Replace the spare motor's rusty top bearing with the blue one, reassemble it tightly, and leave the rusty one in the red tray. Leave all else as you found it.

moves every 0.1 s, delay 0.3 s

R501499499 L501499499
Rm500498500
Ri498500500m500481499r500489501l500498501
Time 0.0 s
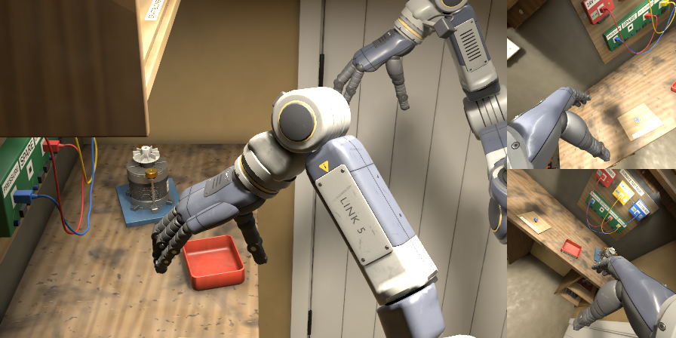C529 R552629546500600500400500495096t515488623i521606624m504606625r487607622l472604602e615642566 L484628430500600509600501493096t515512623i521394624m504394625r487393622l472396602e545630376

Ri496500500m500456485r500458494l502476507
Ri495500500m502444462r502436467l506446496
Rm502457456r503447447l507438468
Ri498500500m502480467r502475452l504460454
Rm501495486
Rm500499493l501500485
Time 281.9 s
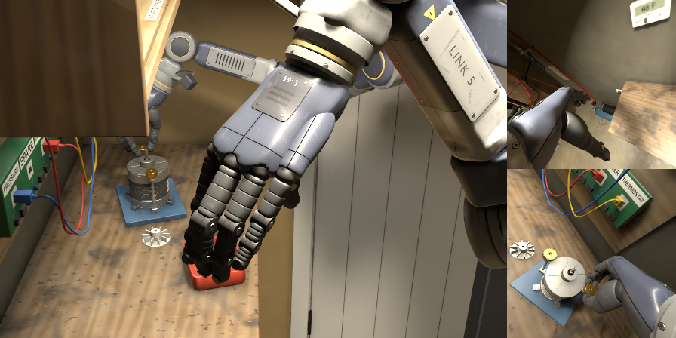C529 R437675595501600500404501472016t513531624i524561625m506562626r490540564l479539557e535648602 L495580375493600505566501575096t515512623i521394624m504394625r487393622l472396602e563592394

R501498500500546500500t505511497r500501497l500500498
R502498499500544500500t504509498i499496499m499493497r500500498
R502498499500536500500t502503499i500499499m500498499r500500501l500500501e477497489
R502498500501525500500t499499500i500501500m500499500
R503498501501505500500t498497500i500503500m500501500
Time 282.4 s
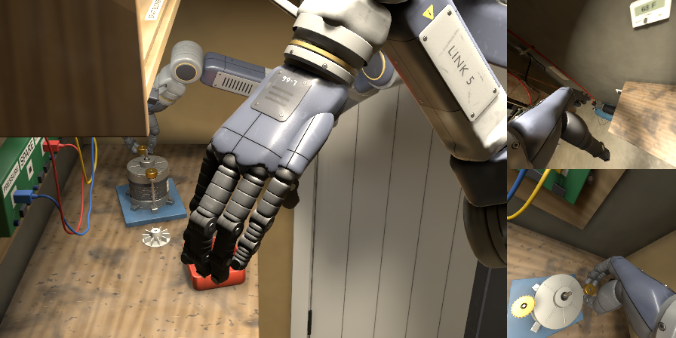C529 R437675595500600499415500553016t513530624i524560625m507563626r490540560l479540554e531652596 L495581374493600505566501575096t515512623i521394624m504394625r487393622l472396602e563592394

R502499500500484499500t499497500i500503500m500502499
R502500500500467499500t499496500i500504500m500504499
R501500499500457500500t502505500i500501500m500493499r500500505l500499504e520497514
R501499499499452500500i500501501m500494500
R501499499499455500500t502506500i500501500
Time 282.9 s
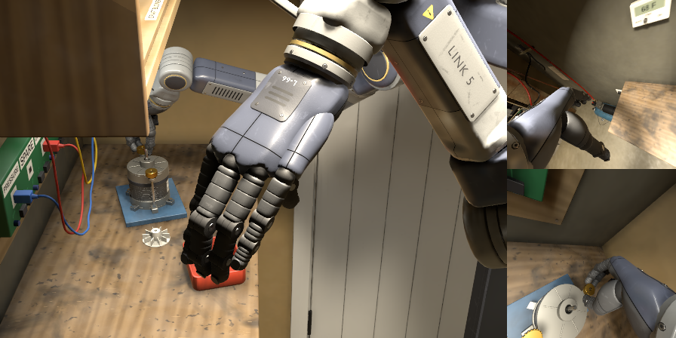C529 R437675595500600500421500561022t513527624i524564625m506565626r490540561l479540555e531652596 L495580374493600506566501575096t515512623i521394624m504394625r487393622l472396602e563592394

R501499499499472501500t501501500i499500500m500498499
R501498498500489501500t500506498i499497499m500495497r500501499
Rt500512497i499495499m500493497r500500497l501500497
Rt499509498i500497500m500495498
R502499500500501500500t499508498i500499500r500500497
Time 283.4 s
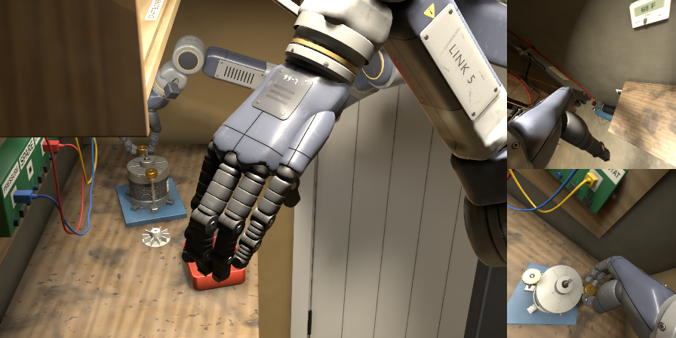C529 R437675595500600500400500499020t515529625i524565625m506563626r490540566l478539559e536649601 L495580375493600505566501575096t515512623i521394624m504394625r487393622l472396602e563592394

R501499500500505500500t499510497i500498499m499493497r500500497l501501498
R501499499500510500500t500513496i500497499m499492497r500500497l501501498
R501499499500520500500t500515495i499496498m499491496r500500497l500501498
R501499500500531500500i499497499r500500497l500500498e493503494
R501499500500538500500t502515495i499496499m500489496l500500498
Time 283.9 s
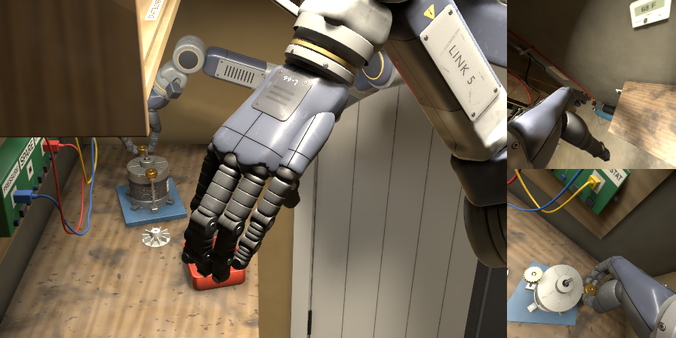C529 R437675594500600500400500502017t515530624i523562624m506563626r490540562l479540556e536650601 L495580374493600505566501575096t515512623i521394624m504394625r487393622l472396602e563592394

R500498500500540501500r500501498l500501498
R500498500501538501500t505517495i499494499m500488496l500501498e478498489
R501498500501533500500t508520494i499494498m499487494r500501499
R501498500500520500500t510522493i499493498m498485494r499501499l500501499
R502498500500508500500
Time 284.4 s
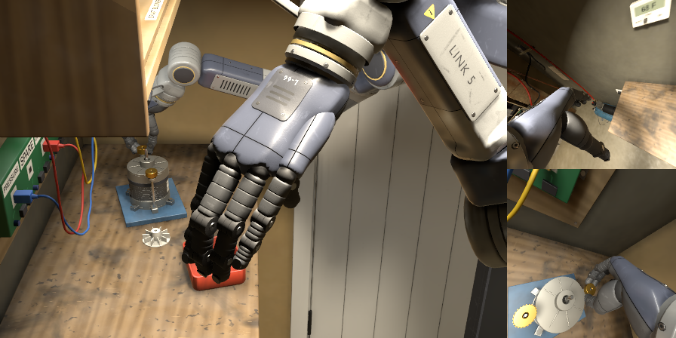C529 R437675594500600499415500553016t510531623i523561624m507564626r490540558l479540553e532652597 L495580374493600505566501575096t515512623i521394624m504394625r487393622l472396602e563592394

Rr499501499
Ri499495498m500484493r500501499
Rt503516495i499496498m500488495
Rt500505499i499498500m500496499
Rt499499500i499500500m499501500r500499501
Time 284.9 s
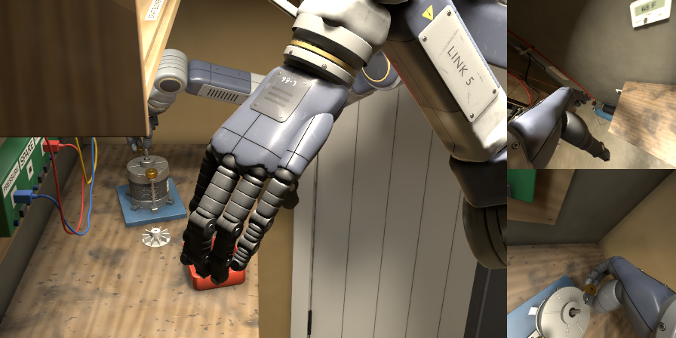C529 R437675594500600500436500577015t514532624i524560624m505564626r490542557l478542551e526651594 L495580374493600505566501575096t515512623i521394624m504394625r487393622l472396602e563592394

Rt499498500i500501500m500503500
Rt500497500i500502500m500504500
Rt500496500i500503500m500504500
Rt501495500i500506500m500504499r500500502l501498502
Rt501497500i500506500m501502499r500499506l500499503
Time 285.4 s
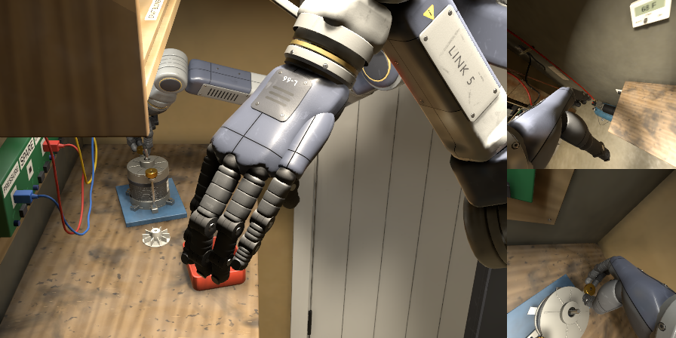C529 R437675594500600500436500577020t514530624i524562625m505566627r490541557l478542551e526651594 L495580374493600506566501575096t515512623i521394624m504394625r487393622l472396602e563592394

Ri500504500m501500499l501498506
Rr500500503l500500504
R501499500500498500500r500500502l500500502
R501499500500490500500r500500502l500500502
R502499500500479500500
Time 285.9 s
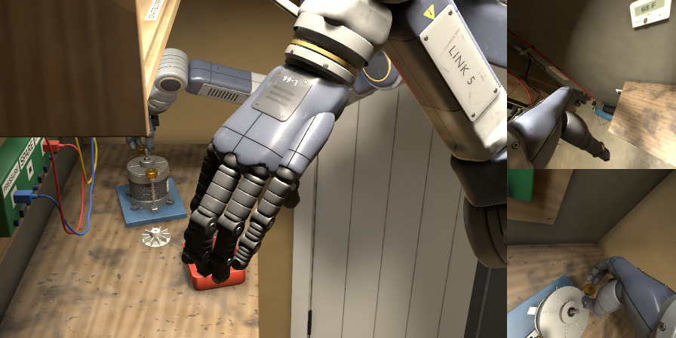C529 R437675594500600500437500577029t515525624i524569625m506569626r490540563l479540556e526651594 L495580374493600506566501575096t515512623i521394624m504394625r487393622l472396602e563592394

R502500500499466500500r500500502e520500512
R502500500499457500500t500504500i500497500m500495500r500500502l500499502
R502499500500453500500t500505500i500496500
R502499499500455501500m500495500
R501498499500472501500t500504500i500496500m500494499
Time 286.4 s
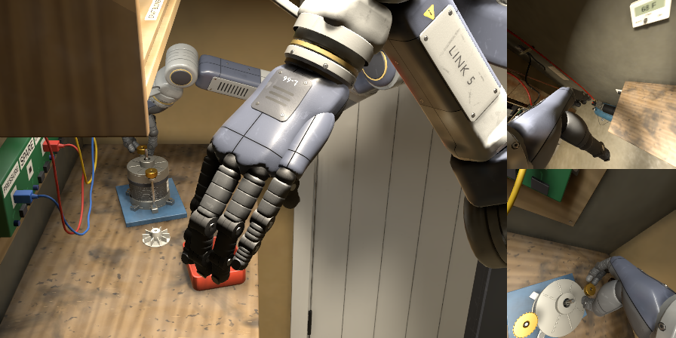C529 R437675595501600500412501547029t515525624i524569625m506569626r490540565l479540558e531651597 L495580374493600506566501575096t515512623i521394624m504394625r487393622l472396602e563592394

R501498500500490501500t500504500i500496500m500499499
R501499499t500499500
R501499499499500500500i500496501
Ri500496500
Ri500495500
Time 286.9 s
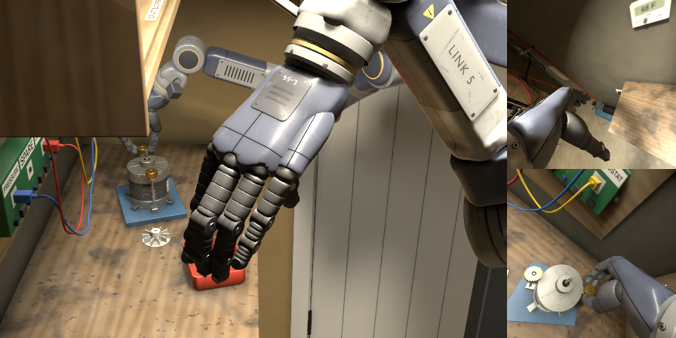C529 R437675594500600500400500497019t515529625i524563625m506564625r490540566l478539560e536649601 L495580374493600505566501575096t515512623i521394624m504394625r487393622l472396602e563592394

R502499500500501500500i500495500m500501501
R502499500500504500500t501508499i499497499m500498500r500500499l501500499e500498502
R502499500500509500500t501512497i499495498m500496499r500500497l501500497
R502499500501521500500t501512497
R501499500501531500500t501512496i499493497m500495497r500500497
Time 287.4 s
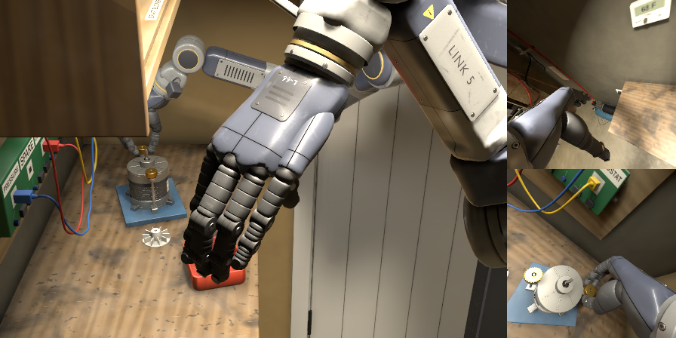C529 R437675594500600499400500500019t515528625i524559626m506565625r490540566l478539560e536649601 L495581374493600505566501575096t515512623i521394624m504394625r487393622l472396602e563592394

R500499501500537500500t501513496i498492497m500493497r500500497l501501497
R500499501500540500500t502513496m499491496e481500490
R501498502501539500500t504515496r500500497
R502498503501534500500t502515495i499495498m499488495r500500497l500500498
R503498503500521500500t502517494i499495498m500487495l500500498
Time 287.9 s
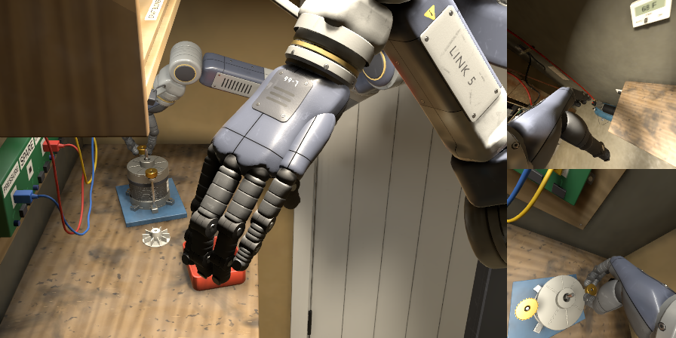C529 R437675593500600499415501553013t515533623i523555624m507565625r490540561l479540555e531651597 L495581374493600506566501575096t515512623i521394624m504394625r487393622l472396602e563592394

Rm500486494r500501497l500500498
Rt499515495i499496499m499484494l500501498
hold
Rt498512496i499497499m499488495
R505498504t499504498i500499499m500496498l500500501
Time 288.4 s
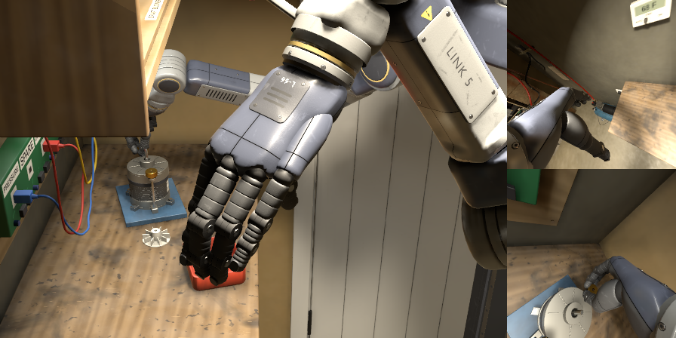C529 R436675593500600499436500577008t517536623i523553623m507565625r490540558l479540553e525651594 L495581374493600506566501575096t515512623i521394624m504394625r487393622l472396602e563592394

R505497504t500499500i500501500m500501500r500500501l500499501
Rt500498500i500502500m500502500
R504496504t500497500i500503500m500503500
R504491504t500496500i500504500m500504500
R503485502t498492501i500511500m500505500r500500503l501499503
R503473497500497500500t497491501i500512500m500501500r500500504e492486506
R503465490500494500500t497493501i500511501m499499500l500500503
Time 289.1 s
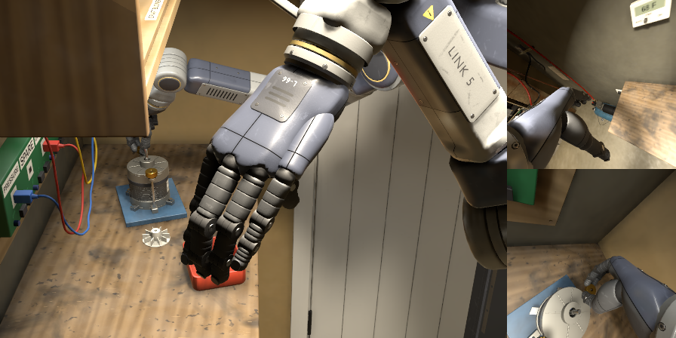C529 R437673594500600499437500577018t518531623i524559625m507569626r491541558l478540553e525650594 L495580374493600506566501575096t515512623i521394624m504394625r487393622l472396602e563592394

R505475483500490500500t498497500i500504500l500500502
R506491477500486500500r499500502l500500502
R506498481500488500500i500499500l501499502
R505499488500492500500r500500502l500500502
Rr500500502l500500502
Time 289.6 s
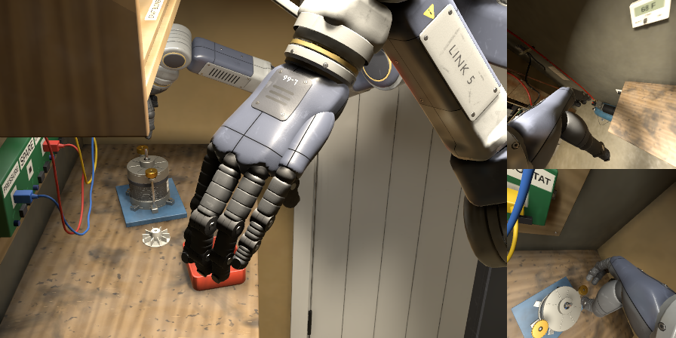C529 R438662589500600500428500570032t515524624i524570625m506570626r491541562l479539556e523645596 L495580374493600506566501575096t515512623i521394624m504394625r487393622l472396602e563592394

R502500498r500500502
Rr500500502
R501499500
hold
hold
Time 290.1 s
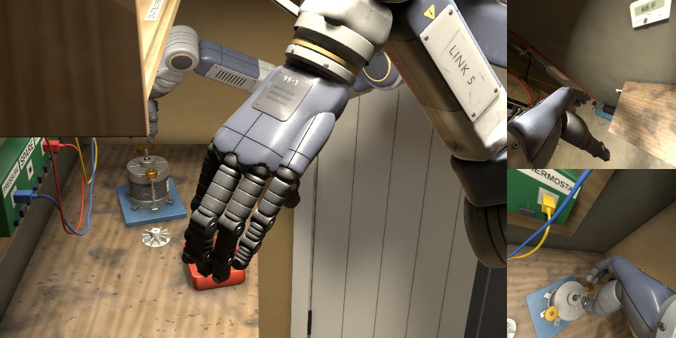C529 R439662585500600500422500562031t515524624i524570625m506570626r490540565l478539559e524647596 L495580374493600505566501575096t515512623i521394624m504394625r487393622l472396602e563592394

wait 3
R501499500t500499501i500502501m500499499
Rt500491502i498511502m499491494
Rt500479502i496523502m499478478
Rt500470499i494530499m500477463
Rt500472497i494525496m501483459
Ri494514496m501493473
Ri497505498m501500487
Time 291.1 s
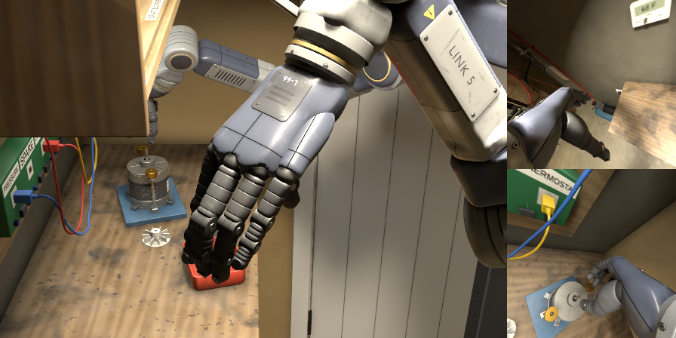C529 R439662585500600500422500562040t515515626i522581627m505560618r490540566l479539559e524647596 L495580374493600506566501575096t515512623i521394624m504394625r487393622l472396602e563592394

Rm500500495
Rm500500497
R502499497500499500500t500508501i499491501
R504499491500497500500t500516501i499488501m500500499
R507499480500494501500t500515501i500488501e500501499
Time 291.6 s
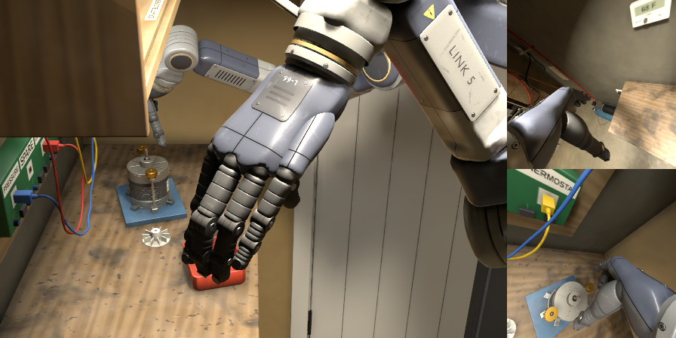C529 R439662585500600500422500562071t515488623i515604624m506544576r490540566l479539559e524647596 L495580374493600506566501575096t515512623i521394624m504394625r487393622l472396602e563592394

R510498467501490501500t500513500
R512500459501487501500t500513500i500493499
R513503454501486502500t500514500i500491499
R513509455500486502500t500513500i500490500e502510492
R512516458500487501500t500509500i500488500e504511492
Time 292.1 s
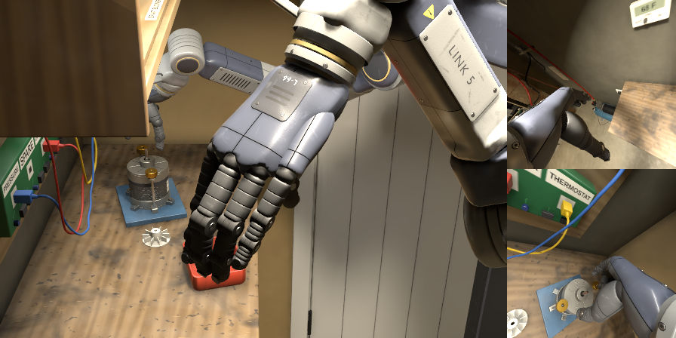C529 R441661577499600500417499555048t515504624i515591626m506543574r490540566l479539559e525648596 L495580374493600505566501575096t515512623i521394624m504394625r487393622l472396602e563592394

R510526464500489501500t501500500i500497500e508515490
R508535471500491501500t501507499i501490499m500500498r500500498l500501499e513519489
R506540481500494501500t500498500i500498500m500500499r500499500l501500500e517520490
R504542490500496501500t500507499i501490499m500500499r500500499l500500499e519519491
R503536496t499500500i499499500m500500501r500500501l500500501e516514492
